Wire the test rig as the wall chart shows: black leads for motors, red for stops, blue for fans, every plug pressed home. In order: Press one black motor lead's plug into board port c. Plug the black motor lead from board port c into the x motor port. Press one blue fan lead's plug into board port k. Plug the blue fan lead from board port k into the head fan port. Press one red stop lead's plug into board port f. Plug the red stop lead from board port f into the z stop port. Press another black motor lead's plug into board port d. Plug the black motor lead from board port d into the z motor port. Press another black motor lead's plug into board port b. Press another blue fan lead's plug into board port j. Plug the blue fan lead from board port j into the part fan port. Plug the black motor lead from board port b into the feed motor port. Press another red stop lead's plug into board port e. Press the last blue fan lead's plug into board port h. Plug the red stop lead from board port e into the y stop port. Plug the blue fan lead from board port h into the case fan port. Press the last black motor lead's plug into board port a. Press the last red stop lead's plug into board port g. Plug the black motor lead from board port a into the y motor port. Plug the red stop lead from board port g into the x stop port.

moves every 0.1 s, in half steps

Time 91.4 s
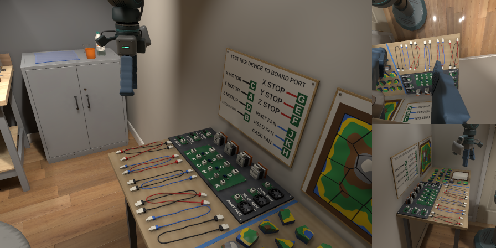C529 R461568420500600499492501600090e422478337

R498498498
E507500
E526500
E554499
E585499
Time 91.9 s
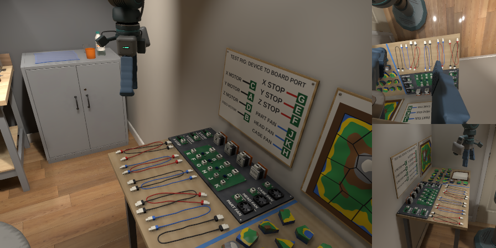C529 R461568421500600499492501600090e423478337

E615499
E639499
E657499
E667498
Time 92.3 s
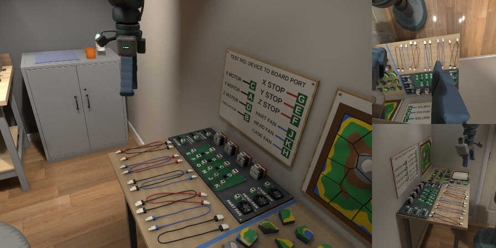C529 R461568421500600499492501600090e423478337

E668498
E661498
E645499
E623499
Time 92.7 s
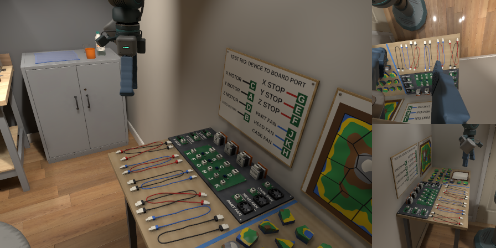C529 R461568421500600499492501600090e423478337

E593499
E560499
hold
hold
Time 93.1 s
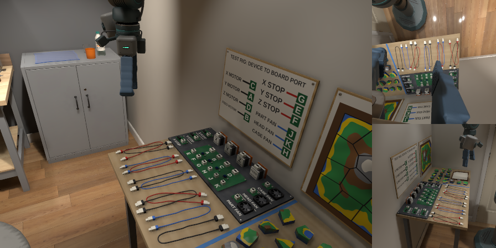C529 R461568421500600499492501600090e423478337

hold
hold
hold
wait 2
B500504500
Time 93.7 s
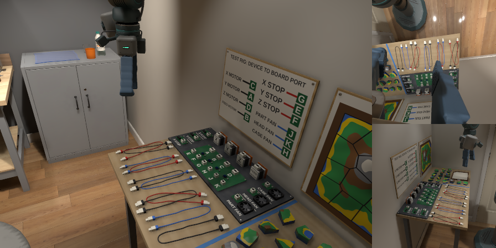C529 R461568421500600499492501600090e423478337

B499514500
B497526500
B496539500
B495549500
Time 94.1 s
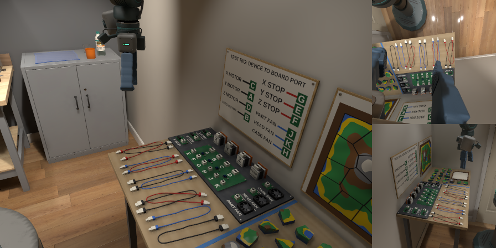C529 R459568429500600499492501600090e421479347

B494558500
B493563501
B493566501
B493567501
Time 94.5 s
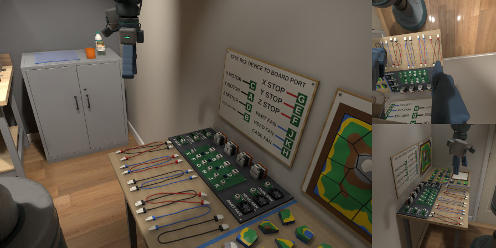C529 R454568459500600499492501600090e416479372

B493565500
B494560500
B495552500
B496542500
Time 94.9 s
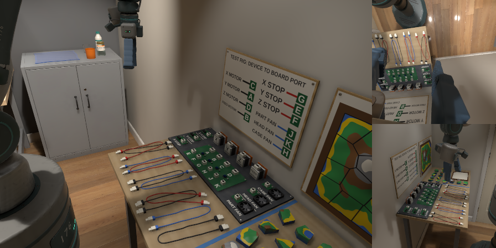C529 R450568482500600499492501600090e412478396

B497531500
B498519500
hold
hold
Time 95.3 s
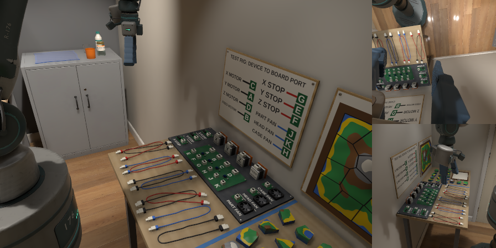C529 R448568488500600499492501600090e410478405

hold
hold
hold
R500500494502502500460
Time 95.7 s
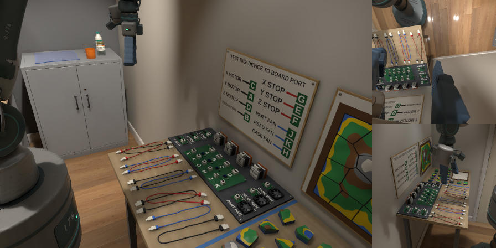C529 R448568488500600499492501600090e410478405

R507500486506508500460
R514500475514518501460
R522498468520528502460
R531500451528540503479
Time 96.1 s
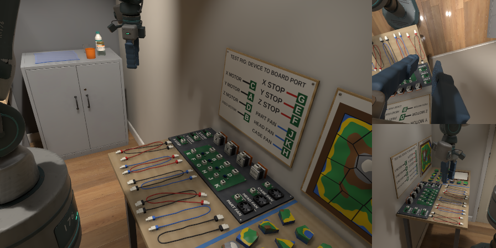C529 R452569483499600510508490599029e410475399

R545500438534548503500
R553502422537552504500
R559504416539554504500
R564508411539556504500
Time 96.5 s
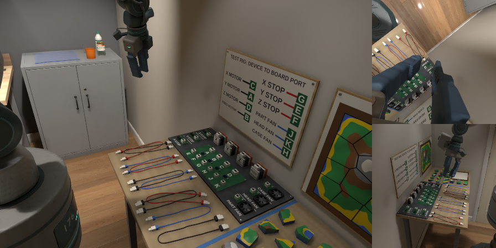C529 R464570468505593536544465583029e406470381

R566508407539556504500
R569510403537556505500
R571512401537556503500
R573516400537554503500
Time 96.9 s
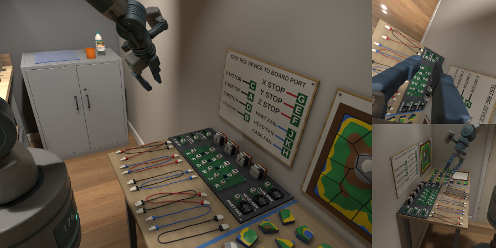C529 R476572451518582554570451552029e400467369

R573516400537554503500
R577520398537554503500
R579522396537554502500
R583522394538556503500
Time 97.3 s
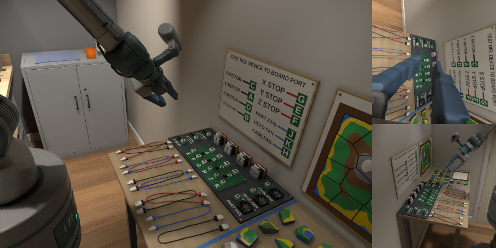C529 R494577427541565564584446502029e403467366

R583522394537556503500
R582524394539556503500
R582526394539556502500
R578528394538556502500
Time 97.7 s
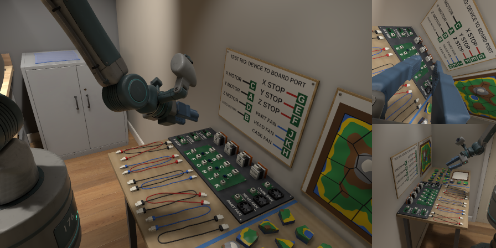C529 R511583405564550559577455454029e417470364

R573530395538556503500
R566530400538556502500
R561530406538556502500
R550526417534552503500
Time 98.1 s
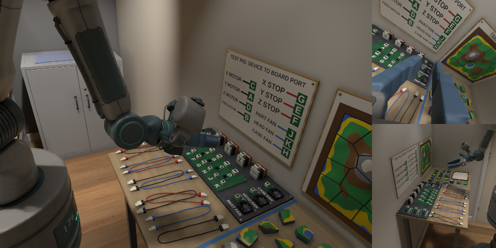C529 R524590384582539541552475419029e433476360

R538522433532544502500
R526516450525536501500
R518512464519528500500
R506506479511516499500
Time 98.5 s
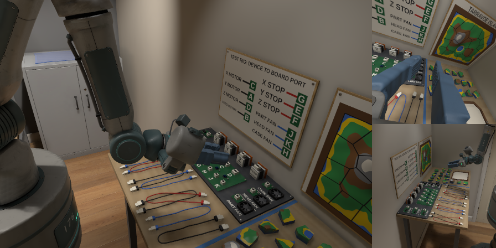C529 R529594374590534527532490406029e442481358

R495502488504508499500
R491498494
R494498499500500500500
R498498501
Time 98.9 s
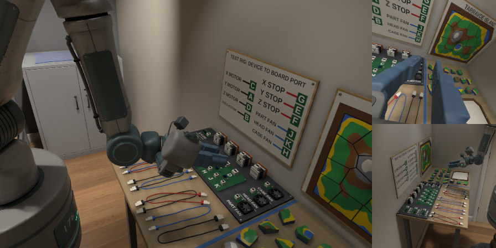C529 R528595372591534525530491405029e443481358

hold
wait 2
R496496501
R496494501
hold
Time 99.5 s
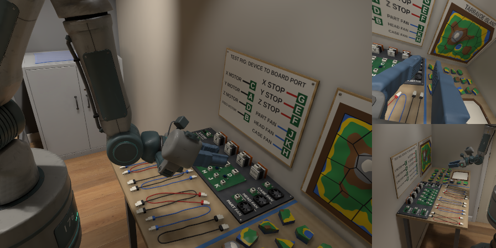C529 R528594373590534526530491405029e443481358

hold
R498498501
hold
R498500501
R498506500e502510500
R498518500e502522500
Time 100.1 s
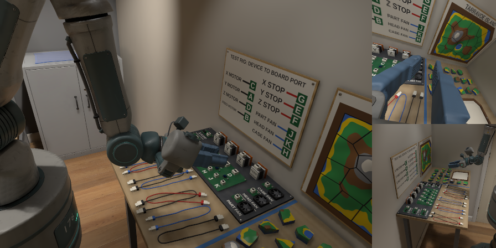C529 R528596373590534526530491405029e443482358

R498530500e500534500
R498540501e504544501
R498550501e510550500
R498552501e513552499
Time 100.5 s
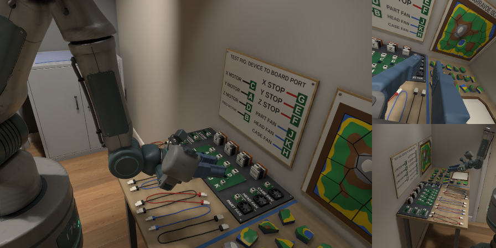C529 R528605373590534526530491405029e444490358

R498546500e506548499
R498540500e500544500
R496542499e502546499
R498540501e502544500
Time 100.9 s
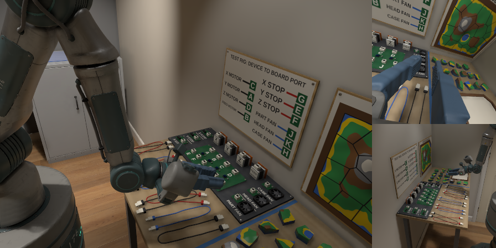C529 R527615373590534526530491405029e444500358

R498540501e504544501
R498538501e502542500
R498538500e500542500
R498538500e498542500
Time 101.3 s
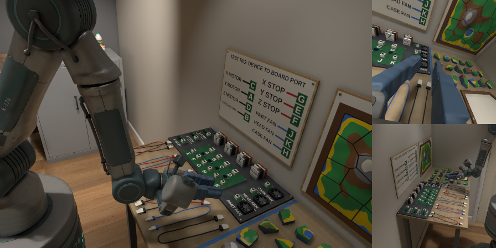C529 R528623373590534526530491405029e445509358

R498538500e500544500
R498540500e502544500
R498542500e504544501
R498542501e504544501
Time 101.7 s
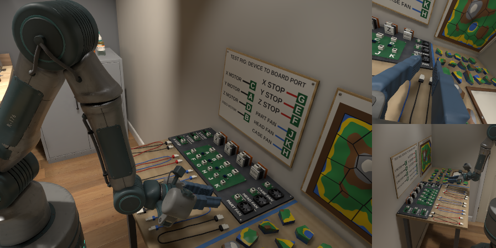C529 R528632373590534526530491405029e445517358

R498538501e500542500
R498538501e500542500
R498538500e498542500
R498532500e492538500
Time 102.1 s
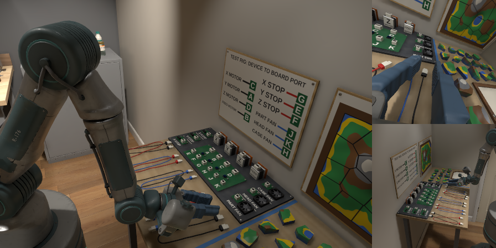C529 R528641373590534526530491405029e444526358

R498520500e487528501
Re492514500
hold
hold
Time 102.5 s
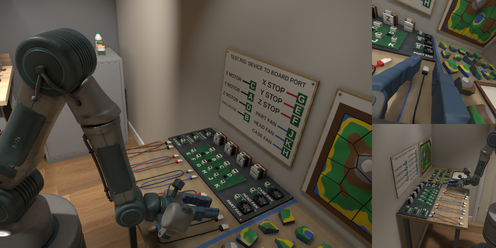C529 R527642373590534526530491405029e442529358

hold
hold
R498500501500500500493
R499502504498500500500
R501506506496498501500
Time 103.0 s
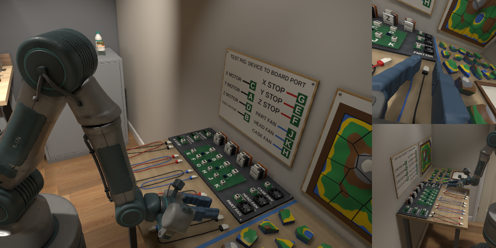C529 R527643373590534525530491405028e443530358

R503508507496498501500
R503508505496498501500
R503508503
R505508503
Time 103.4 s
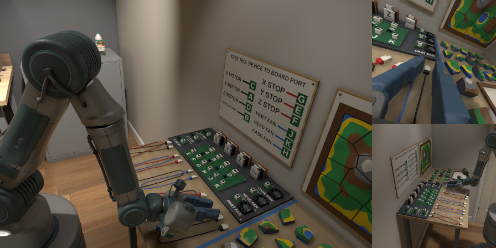C529 R528645374590536526532488406022e444531359

R505508503
R505508503
R503508503
R503506503
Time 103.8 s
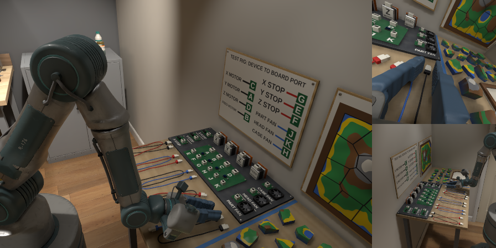C529 R530647375590536526532488406022e447532359

R503506503
R502504500
R502506500
R504504501
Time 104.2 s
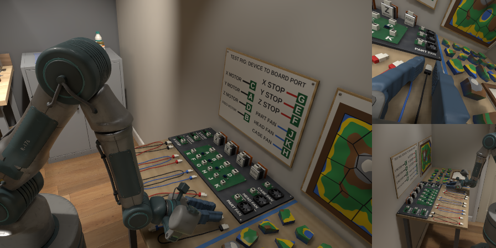C529 R531649375590536526531488406022e449534359

R503506503
R503504503
R501504502
R503504503
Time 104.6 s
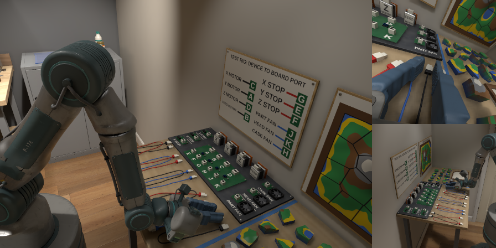C529 R532650375590536526532488406022e451535359

R503506503
R504506501
R498498500
hold
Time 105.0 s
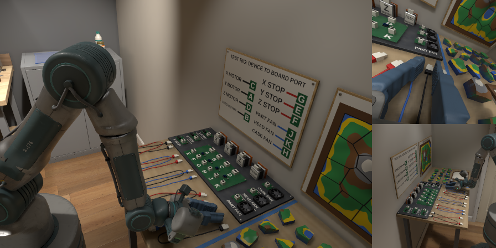C529 R532650375590536526532489406022e451535359

hold
hold
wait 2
R498498500500500500478
R498500500
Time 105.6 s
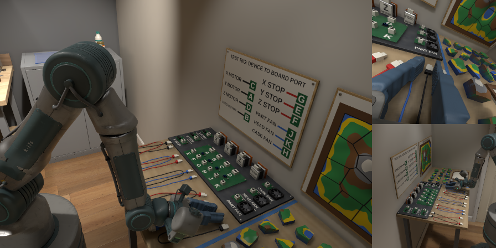C529 R532650375590536526532489406022e451535359

hold
hold
hold
hold
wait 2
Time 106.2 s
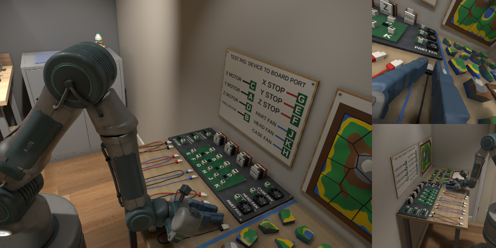C529 R532651375590536526532488406015e451535359

R508490500
R521482499
R546470498498498500500
R559460502495494497500
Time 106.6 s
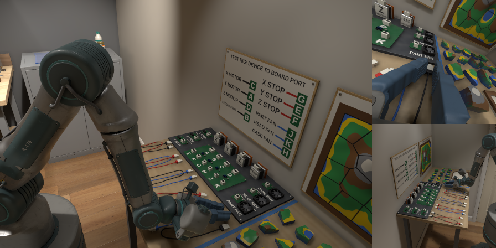C529 R539647375590536526533488406015e450534359

R534444514483482492500
R489432526472470487500
R451430539465462485500
R431438548465460484500
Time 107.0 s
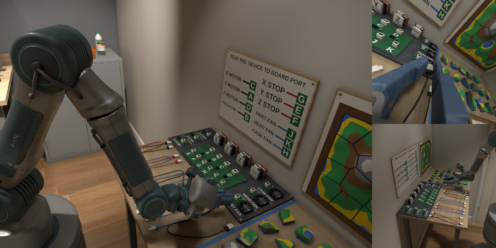C529 R536634381586535538549466420015e440528359

R423448555465460483500
R424454562466460483500
R426458567465460484500
R431464570465458485500
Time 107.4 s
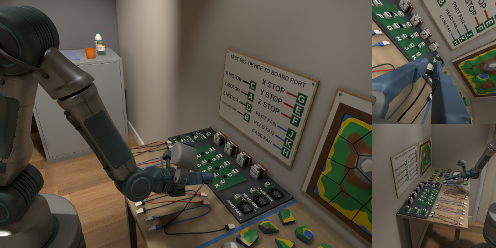C529 R521625394577537552563443447015e424521361

R434468573465458484500
R439474576465458485500
R443476579466460484500
R446480580465460485500
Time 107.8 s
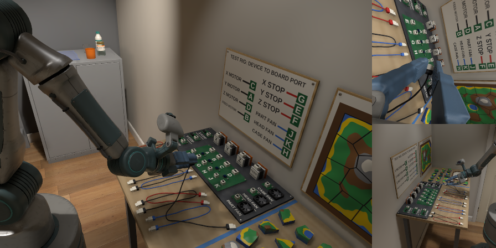C529 R509620409565543562565426483015e411517363

R451484578466458484500
R455486576465458485500
R463490573464460486500
R467492569465460485500
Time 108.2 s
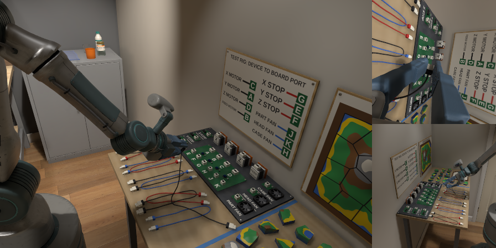C529 R501618424552554567556420521015e403516365

R474498564467460485500
R477500557467460484500
R479502549466460485500
R479504540464460485500
